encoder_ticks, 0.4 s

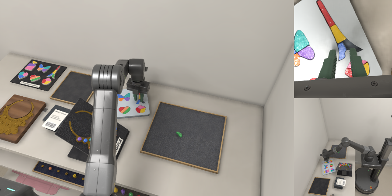R joints -13 66 49 0 65 14, 736 95 37, 0 0 -100, -2 -100 0, 23. Torso joints 509. Base. Camera -178 -249 1084, 65 21 -73, 29 -96 -2
1896,2797,2609,2051,2784,2211,23,509,0,0,2048

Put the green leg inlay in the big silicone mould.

1957,2715,2738,2050,2740,1999,27,509,0,0,2048
